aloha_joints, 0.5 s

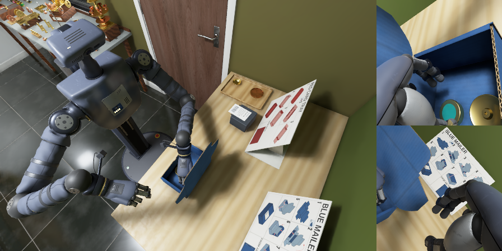R joints 48 68 -29 127 72 -66 21, 495 -236 273, 22 13 -97, 84 47 25, 35, tips 15 22 124, 23 72 125, 6 72 125, -10 40 66, -21 39 60. L joints 42 14 -52 96 40 -70 -5, 531 -47 53, 12 1 -99, -50 86 -5, 60, tips 15 -9 124, 24 -84 126, 6 -84 126, -10 -40 66, -21 -39 59. Torso joints 661. Base. Camera 778 -205 969, -39 37 -84, 79 60 -9
[0.738, 0.247, -0.912, 1.681, 0.695, -1.227, -0.081, 0.62, 0.015, -0.009, 0.124, 0.024, -0.084, 0.126, 0.006, -0.084, 0.126, -0.010, -0.040, 0.066, -0.021, -0.039, 0.059, 0.829, 1.195, -0.511, 2.217, 1.257, -1.154, 0.373, 0.36, 0.015, 0.022, 0.124, 0.023, 0.072, 0.125, 0.006, 0.072, 0.125, -0.010, 0.040, 0.066, -0.021, 0.039, 0.060, 0.661, 0.000, 0.000, 0.000]

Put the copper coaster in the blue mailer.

[0.708, 0.142, -0.900, 1.755, 0.386, -1.412, 0.336, 0.62, 0.015, -0.009, 0.124, 0.024, -0.084, 0.126, 0.006, -0.084, 0.126, -0.010, -0.040, 0.066, -0.022, -0.039, 0.059, 0.829, 1.196, -0.511, 2.217, 1.258, -1.153, 0.373, 0.36, 0.015, 0.022, 0.124, 0.023, 0.072, 0.125, 0.006, 0.072, 0.125, -0.010, 0.040, 0.065, -0.021, 0.039, 0.060, 0.661, 0.000, 0.000, 0.000]
